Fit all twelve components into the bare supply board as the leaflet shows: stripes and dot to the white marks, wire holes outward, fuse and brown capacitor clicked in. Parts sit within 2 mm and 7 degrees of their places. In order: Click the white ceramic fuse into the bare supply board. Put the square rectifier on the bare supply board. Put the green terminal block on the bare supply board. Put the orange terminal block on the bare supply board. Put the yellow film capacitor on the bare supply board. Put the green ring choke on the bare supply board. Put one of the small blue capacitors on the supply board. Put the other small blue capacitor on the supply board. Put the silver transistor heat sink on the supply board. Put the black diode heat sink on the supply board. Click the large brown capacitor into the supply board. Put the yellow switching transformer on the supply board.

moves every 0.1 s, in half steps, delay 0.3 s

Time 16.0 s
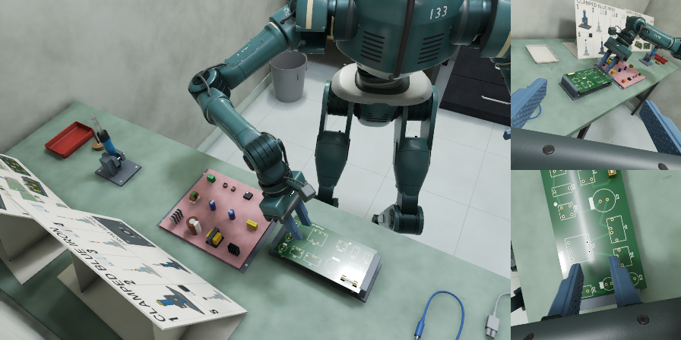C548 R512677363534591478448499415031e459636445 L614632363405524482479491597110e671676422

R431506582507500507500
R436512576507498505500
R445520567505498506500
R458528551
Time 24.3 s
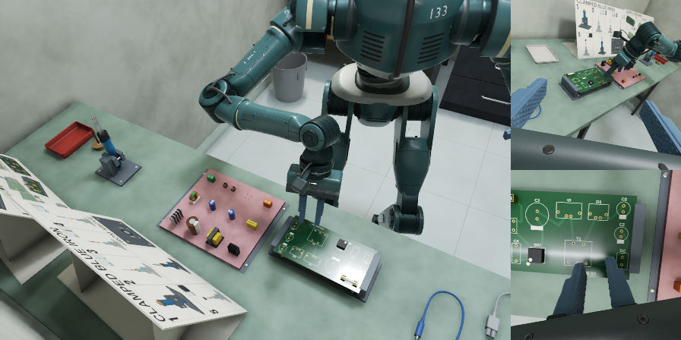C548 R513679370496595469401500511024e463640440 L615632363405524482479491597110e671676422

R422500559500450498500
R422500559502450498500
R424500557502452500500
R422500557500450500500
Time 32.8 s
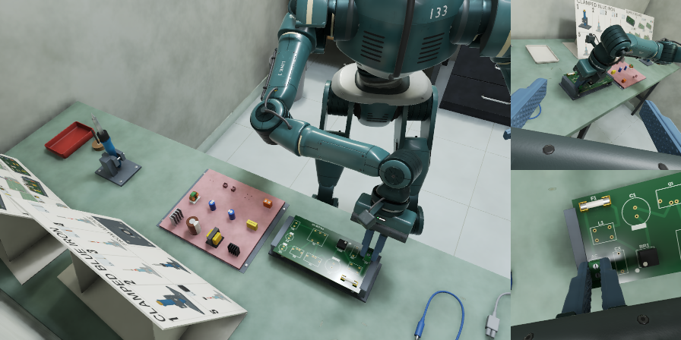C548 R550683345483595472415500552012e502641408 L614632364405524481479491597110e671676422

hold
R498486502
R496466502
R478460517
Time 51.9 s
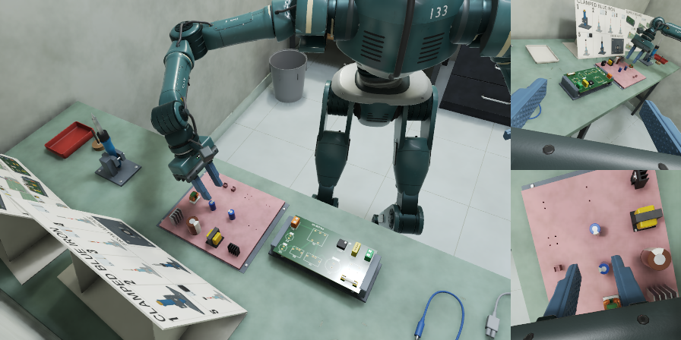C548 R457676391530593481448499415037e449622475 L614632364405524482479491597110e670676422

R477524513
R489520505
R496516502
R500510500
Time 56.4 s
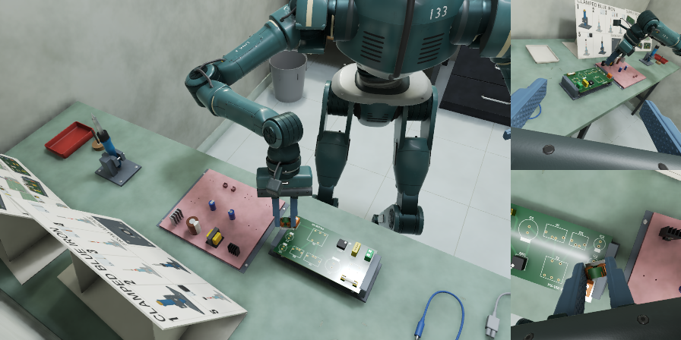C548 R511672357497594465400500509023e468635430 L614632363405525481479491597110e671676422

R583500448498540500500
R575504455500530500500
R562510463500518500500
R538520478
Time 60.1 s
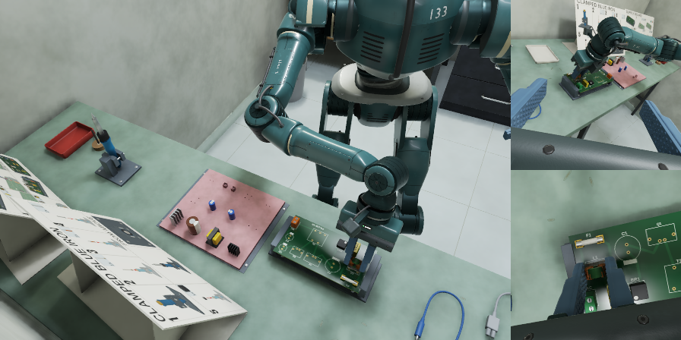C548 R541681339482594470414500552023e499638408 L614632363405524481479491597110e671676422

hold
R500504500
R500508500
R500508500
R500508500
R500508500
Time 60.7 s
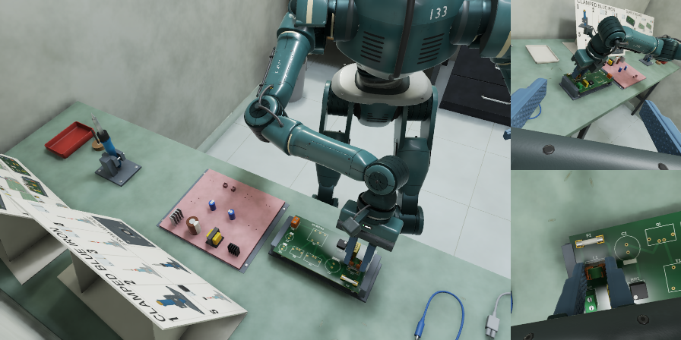C548 R541681339482594470414500552023e499639409 L614632363405524481479491597110e671676422

R500506500
R500504500
hold
hold
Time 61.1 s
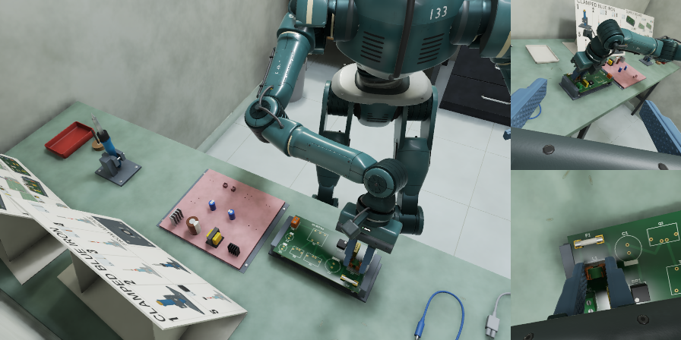C548 R541683339482594470414500552023e499639409 L614632364405524481479491597110e671676422

R500502500500502500510
R500502500500502500506
hold
hold
R500486500
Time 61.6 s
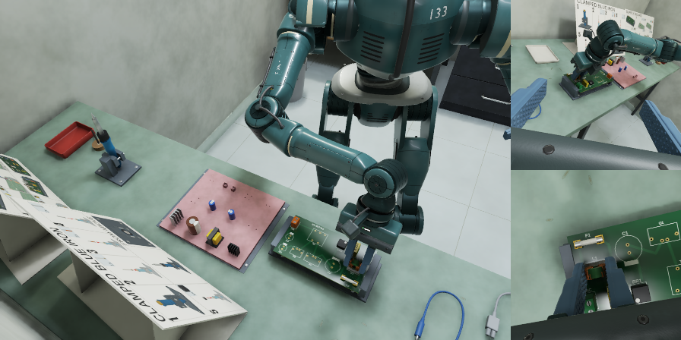C548 R541683339482594470415500552029e499639409 L614632363405524481479491597110e671676422

R500464500
R481454510500492500500
R449462530502480500500
R425478547502466500500
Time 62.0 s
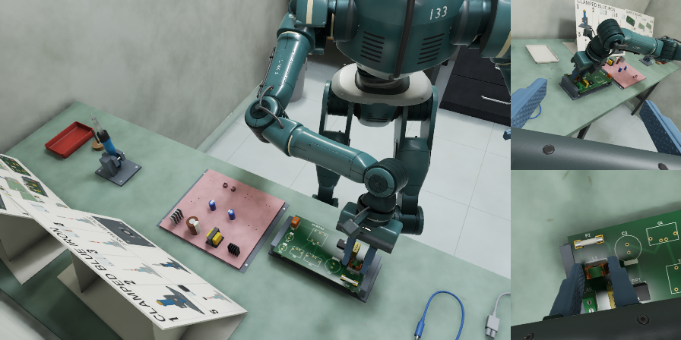C548 R541678339482594470414500552029e499638408 L615632363405524482479491597110e671676422

R417492552502454500500
R414500554502450500500
R412502554502448500500
R414502554504448500500
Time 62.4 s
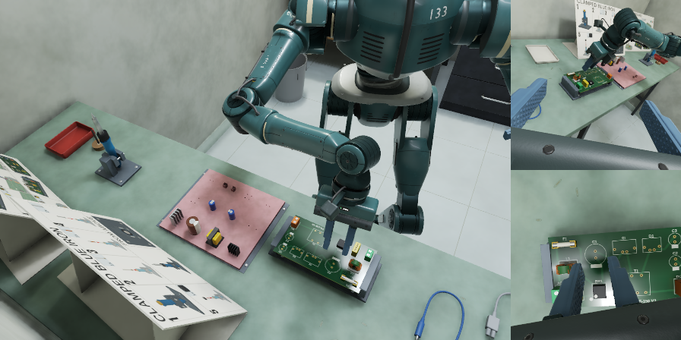C548 R527674348489594467405500530029e481636418 L614632363405524482479491597110e671676422

R413500552504448500500
R413500552502446500500
R412502554502446500500
R414502554502448500500
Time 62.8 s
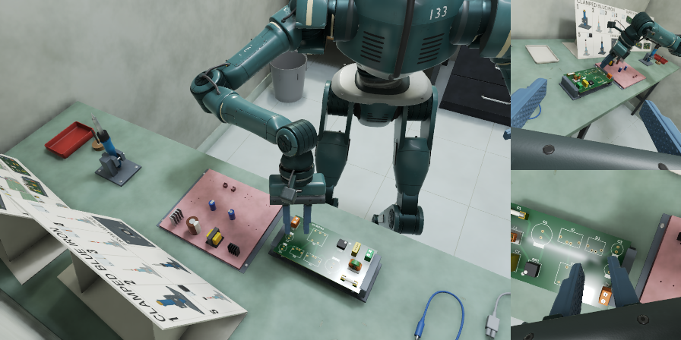C548 R508674359502594466400500491029e462634438 L614632363405524482479491597110e671676422

R414504554502448500500
R417510550502450500500
R427518545502456500500
R442524537502466500500
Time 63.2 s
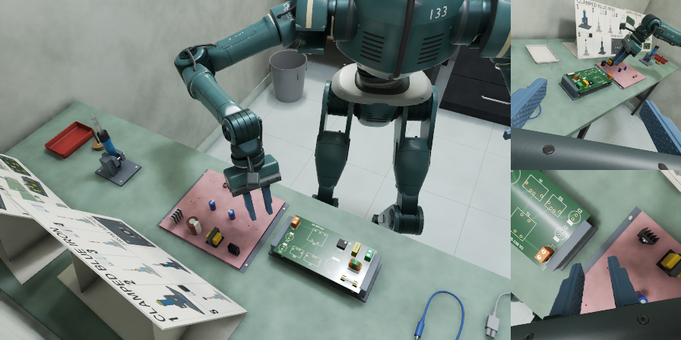C548 R488674371516594470412500453029e453629457 L614632363405524482479491597110e671676422

R461526525502480500500
R478526515500490502500
R493524505
R498518502
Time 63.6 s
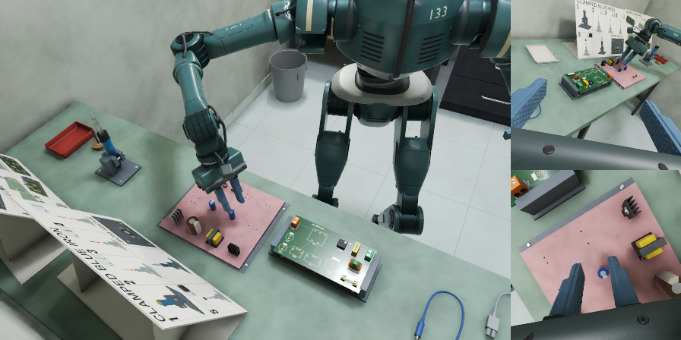C548 R475680379523594476427500432029e450626466 L614632364405524482479491597110e671676422

R500512500
R498506500
hold
R500500500
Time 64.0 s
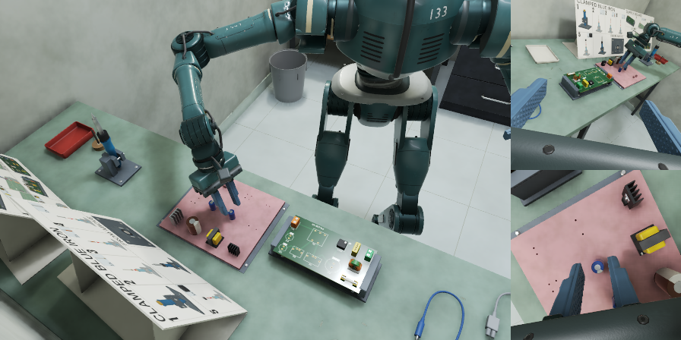C548 R474683380522594476428499431029e450627467 L614632363405524481479491597110e671676422

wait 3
R500512500
R500524500
R500526500
R502520500
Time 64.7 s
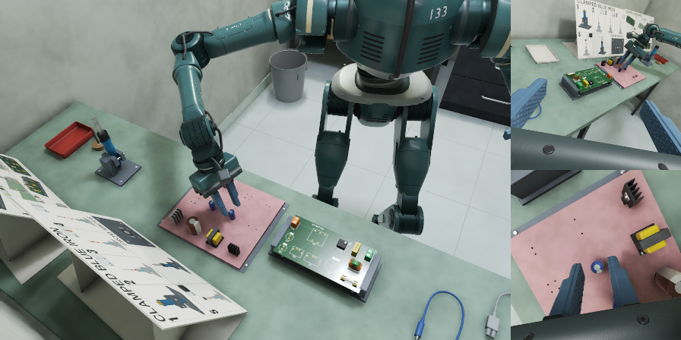C548 R474683380522594476427499431029e450627467 L614632363405524481479491597110e671676422

R502512500
R500508500
hold
R500502502
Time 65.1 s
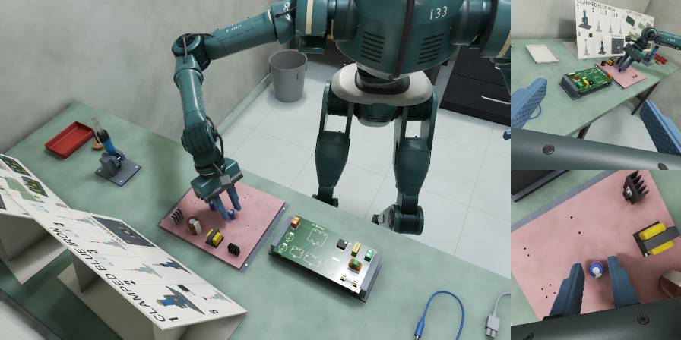C548 R474688380522594476427499431029e451629467 L614632363405524481479491597110e671676422

R500500502500500500471
R500500500
hold
hold
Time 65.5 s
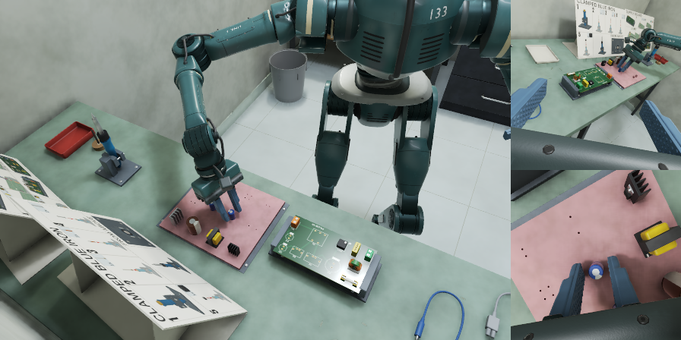C548 R474689380522594476427499431029e451629467 L614632363405524481479491597110e671676422

hold
hold
hold
hold
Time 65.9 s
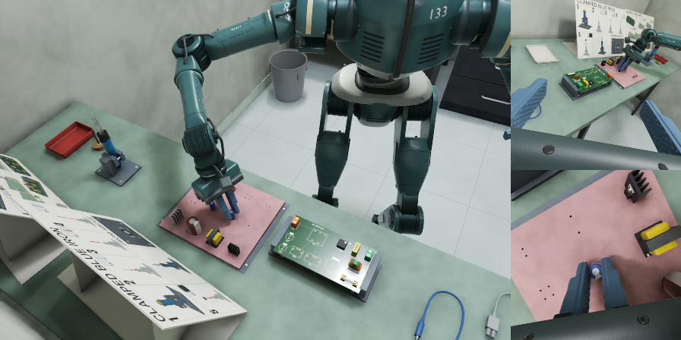C548 R474689380522594476427499431015e451629467 L614632363405524482479491597110e671676422

R500492500
R502480500500502500500
R506464495500516500500
R511454489500532500500
R518454480500544500500
R527464475500554500500
R535476468500558500500
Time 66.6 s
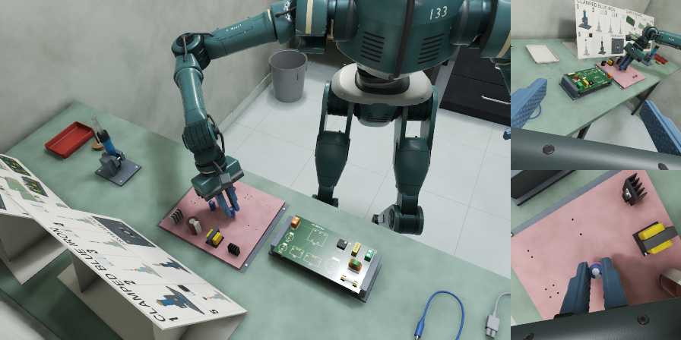C548 R475684379520594474422500438015e450627467 L614632363405524482479491597110e671676422

R538482465498560500500
R538488463498560500500
R538494463500560500500e519512439
R540498463500560500500
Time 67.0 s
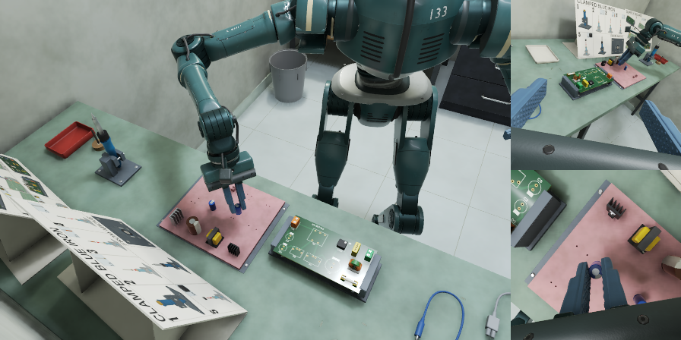C548 R482676373509594468404500473015e452629460 L614632363405524481479491597110e671676422

R540498463498560500500
R540500465498558500500
R540500465500558500500
R540500463500558500500
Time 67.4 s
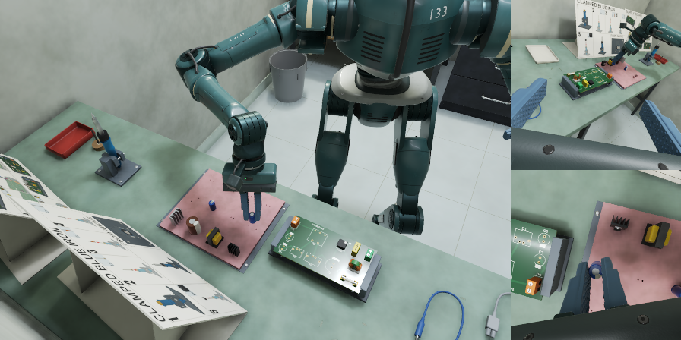C548 R492675364492594468403500524015e457632446 L614632363405525481479491597110e671676422

R538502463498556502500
R531504470498542502500
R524508479498526500500
R515512488500512500500
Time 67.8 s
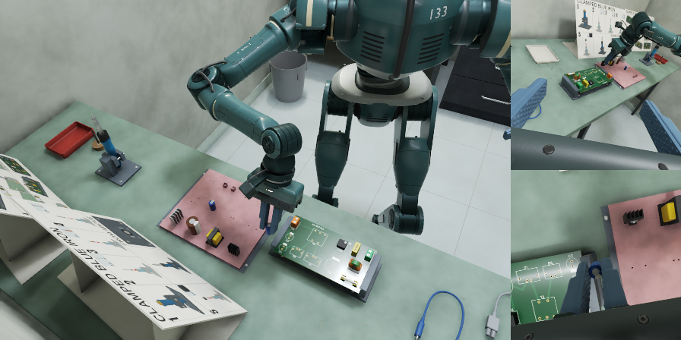C548 R499675357481594474419500559015e468636430 L614632363405525481479491597110e671676422

R507514493500504500500
R504512498
R502508500
R500504500
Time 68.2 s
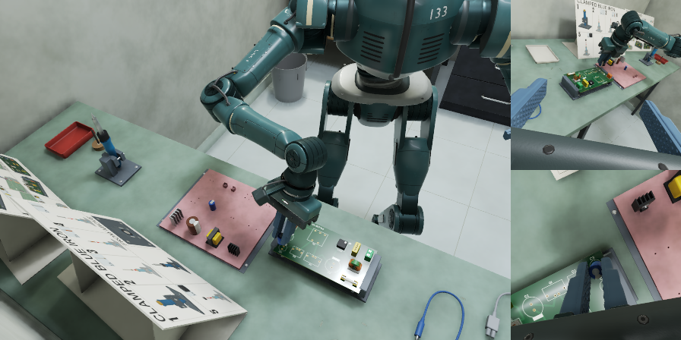C548 R504677353476594477431499572015e473637425 L614632363405525481479491597110e671676422

hold
hold
hold
hold
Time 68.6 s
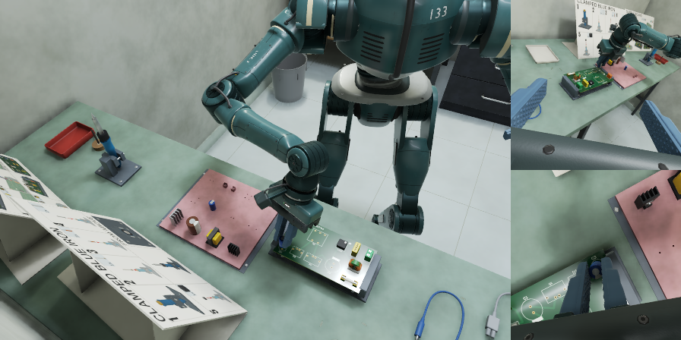C548 R504679353476594477431500572015e473638426 L614632363405524481479491597110e671676422

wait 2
R500506500
R500510500
R500510500
R502506500
R502506500
R500506500
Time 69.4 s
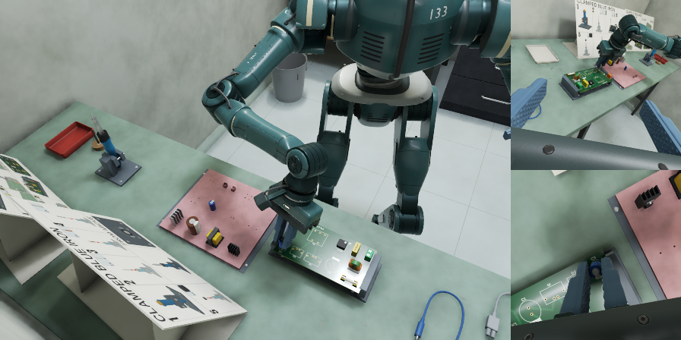C548 R504680353476594477431500572015e473638426 L614632363405524482479491597110e671676422

R500506500
R500506500
hold
hold
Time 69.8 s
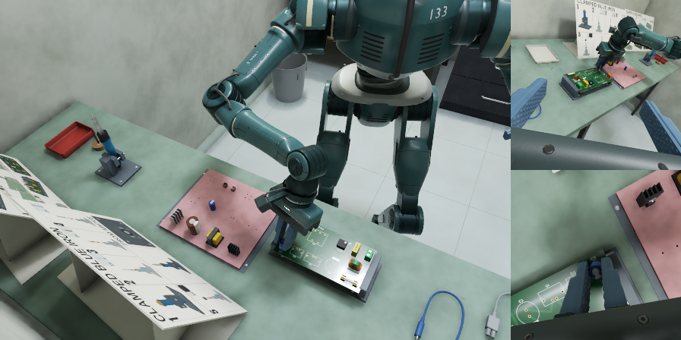C548 R504682353476594477431500572015e473639426 L614632363405524481479491597110e671676422

R500504500500500500510
R500504500500500500506
hold
R500500500
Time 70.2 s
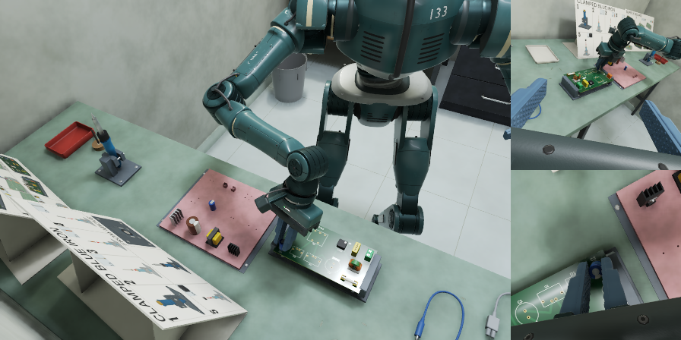C548 R504682353476594477431500572015e473639426 L614632364405524481479491597110e671676422

R500486502
R498464502
R480458514500496500500
R452468538502486500500
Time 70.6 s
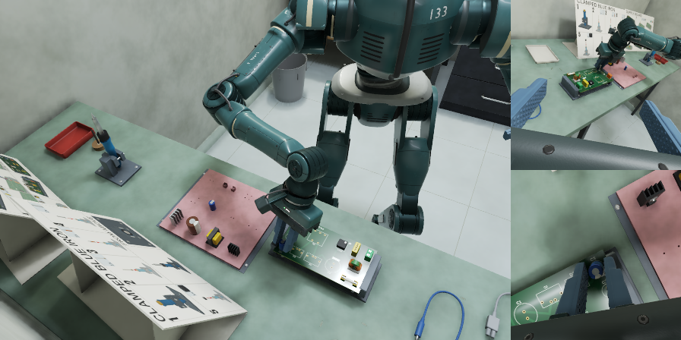C548 R504682353476594477431500572021e473639426 L614632363405524482479491597110e671676422

R430484556502478498500
R421494563502474498500
R421500563502472500507
R423500561502472500500
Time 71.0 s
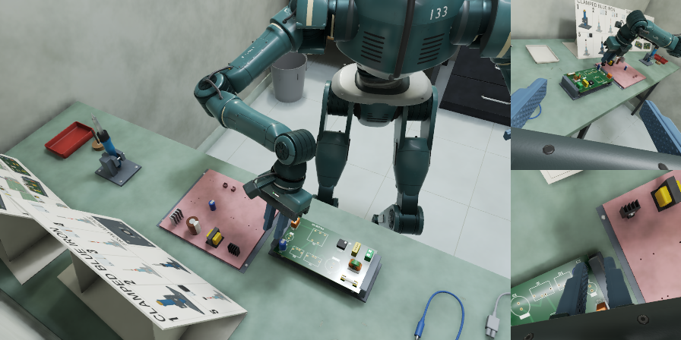C548 R495674360479594475424500565021e464635435 L614632363405524482479491597110e671676422

R421502563502472500500
R421504563502472500500
R426510559502472500500
R435518552500476498500
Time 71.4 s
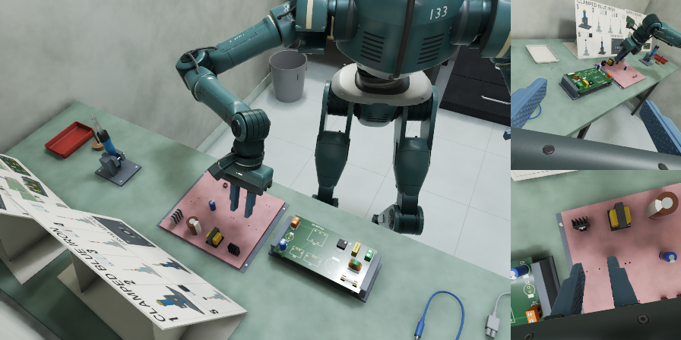C548 R477674374484595472412500547028e453630457 L614632363405524482479491597110e671676422

R452524540500482498500
R469526526500488500500
R483524514
R491522507
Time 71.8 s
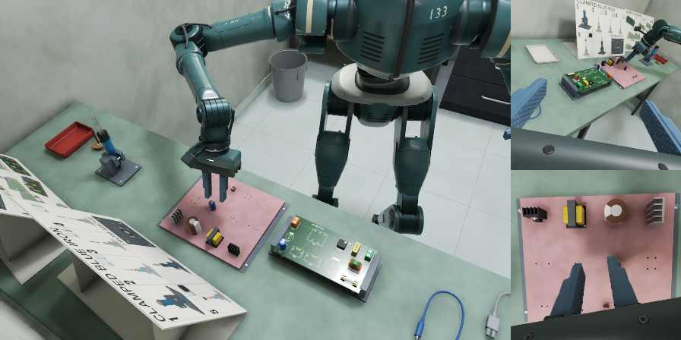C548 R463678385490595469405500531028e449623475 L614632364405524482479491597110e671676422

R496516502
R500512500
hold
hold
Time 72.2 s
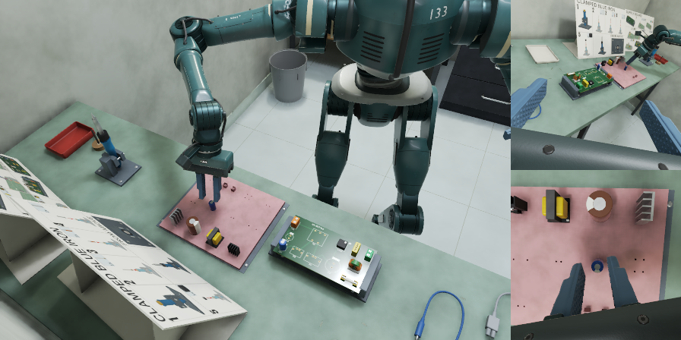C548 R461682387491595469404500528028e449622477 L614632363405524482479491597110e671676422

R500500500
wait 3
R500514500
R500526500
R500526500
R500518500
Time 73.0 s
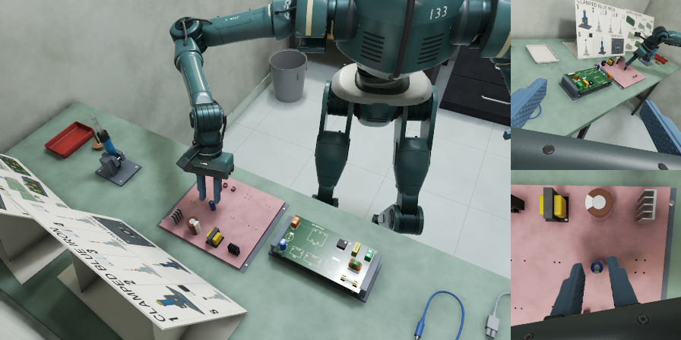C548 R461684387491595469404500529028e449623477 L614632363405524481479491597110e671676422

R500514500
R500510500
hold
hold
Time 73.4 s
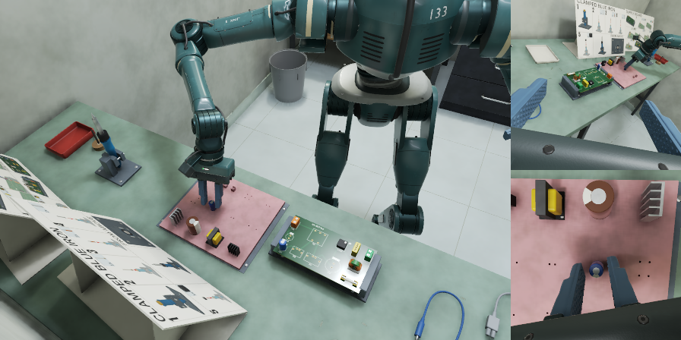C548 R461689387491595469404500529028e449624476 L614632363405524481479491597110e671676422

R500500500500498500472
hold
hold
hold
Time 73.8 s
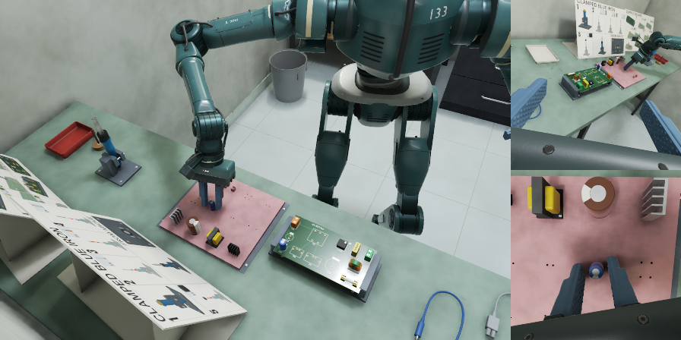C548 R461690387491595469404500528028e449624476 L614632363405524481479491597110e671676422

hold
hold
hold
hold
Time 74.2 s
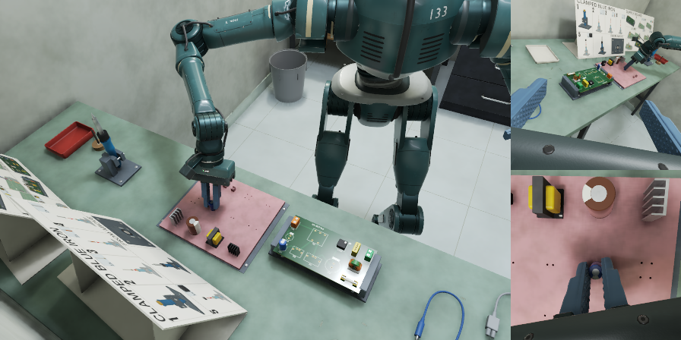C548 R461690387491595469404500528015e449624476 L614632363405524481479491597110e671676422

R500490500
R502476500
R507454495
R517438488
R539434475
R562440463e504512447
R579458453502502500500e509518424
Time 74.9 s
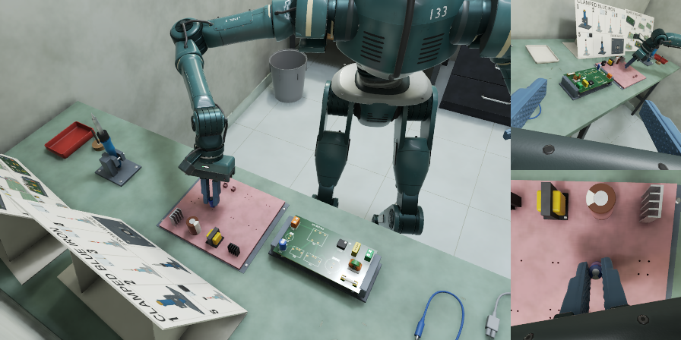C548 R462682387491595469404500528015e449623476 L614632363405524481479491597110e671676422

R587474448
R590488445
R592496445498500500500
R593500447
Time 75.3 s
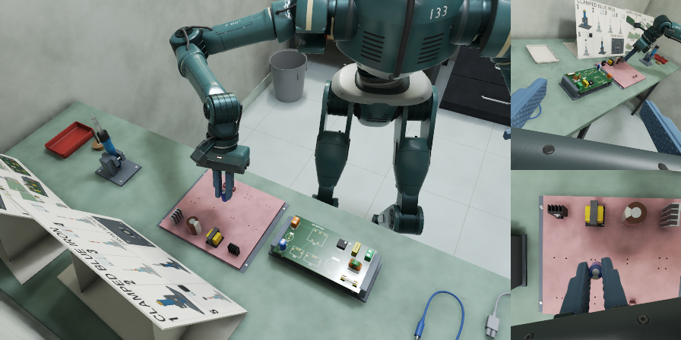C548 R476671378491595470404500528015e451627461 L614632363405525481479491597110e671676422

R591502447
R579508453
R566516460
R540526477
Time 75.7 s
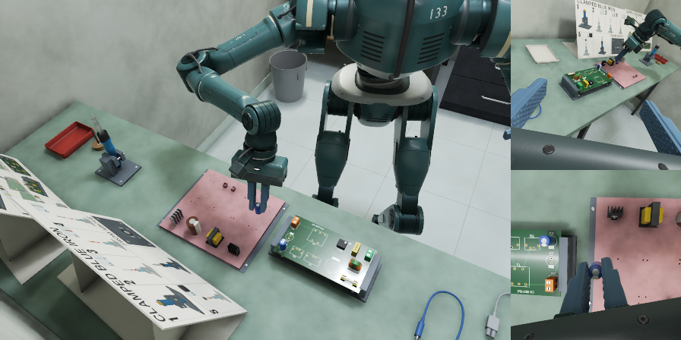C548 R497670367491595469404500529015e460632441 L614632363405525481479491597110e671676422

R515532492
R502530500
R498520500
R498514500
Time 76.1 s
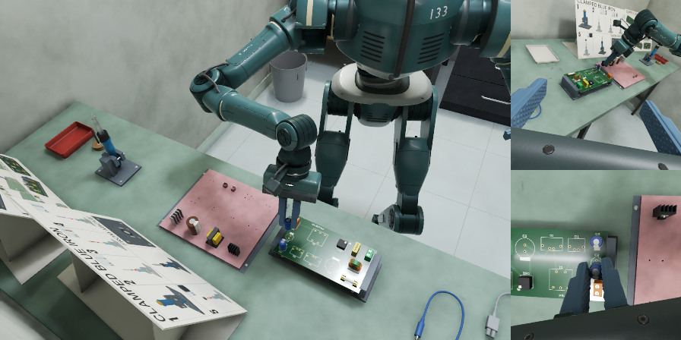C548 R509675360491595470404500529015e466636433 L615632363405525481479491597110e671676422

R500510500
hold
hold
hold
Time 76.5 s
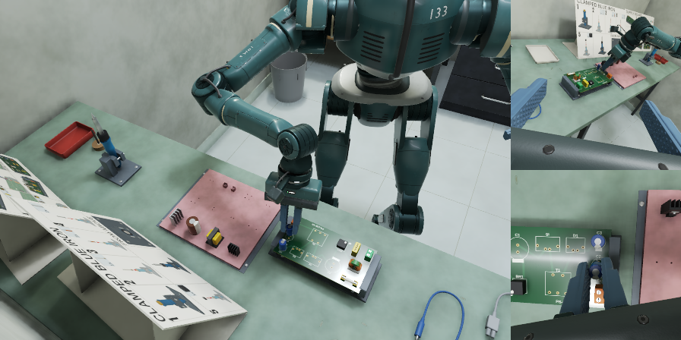C548 R509679360491595469404500528015e466637434 L614632363405524481479491597110e671676422

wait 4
R498504500
R498510500
R500510500
R500508500
R500508500
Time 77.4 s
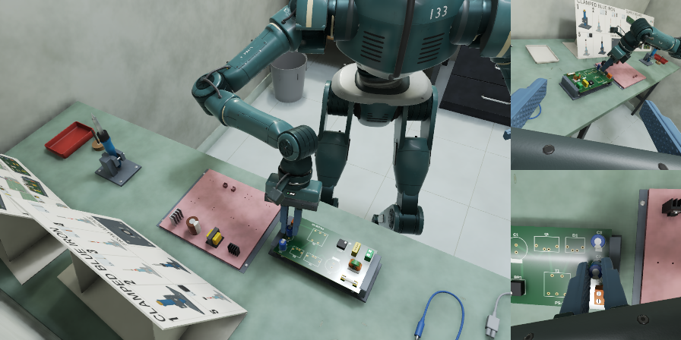C548 R508680360491595469404500529015e466638434 L614632363405524481479491597110e671676422

R500508500
R500506500
R500506500
hold
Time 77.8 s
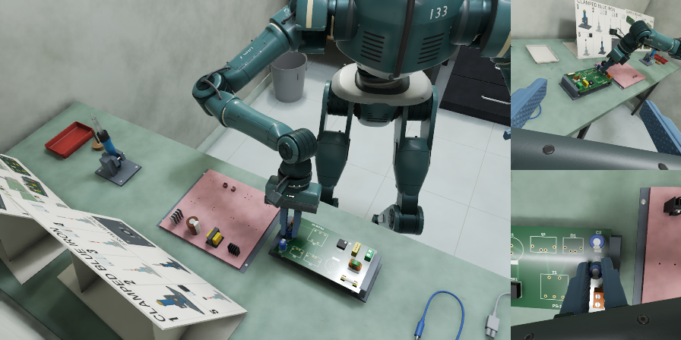C548 R508682360491595469404500529015e466638434 L614632363405524481479491597110e671676422

hold
R500502500500500500510
R500502500500500500506
R500498500
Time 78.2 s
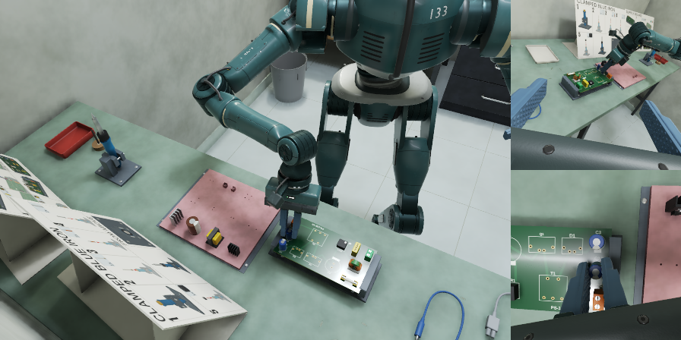C548 R508682360491595469404500529015e466639434 L614632364405524481479491597110e671676422

R500478500
R494458503500496500500
R465460510500484500500
R432472518500472500500
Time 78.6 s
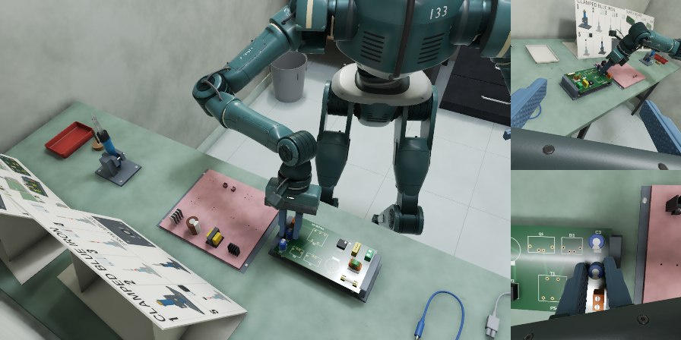C548 R508682360491595469404500529021e466638434 L614632363405524482479491597110e671676422

R414486524500460500500
R412498526500450500523
R410500524498446500500
R410500526498446498500
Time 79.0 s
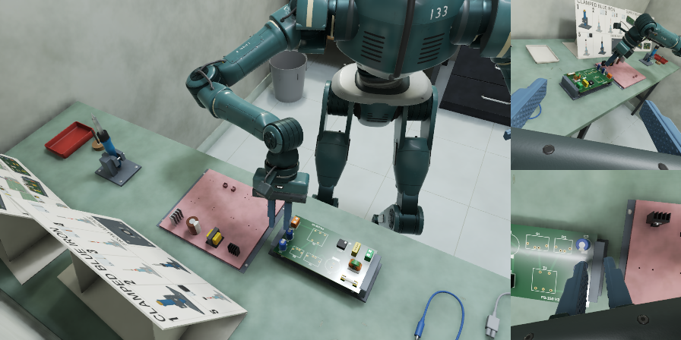C548 R496674363497595468400500509021e458633444 L614632364405524482479491597110e671676422

R410502526500446498500
R410502526500444500500
R410500526498444500500
R410500526498446498500
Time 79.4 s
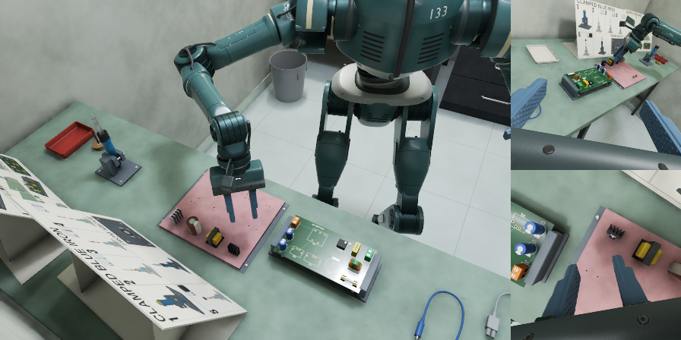C548 R479674368509594467404500474044e452628459 L614632364405524482479491597110e671676422

R410500524500446498500
R412504524500446500500
R424508523500454500500
R440512519500466500500
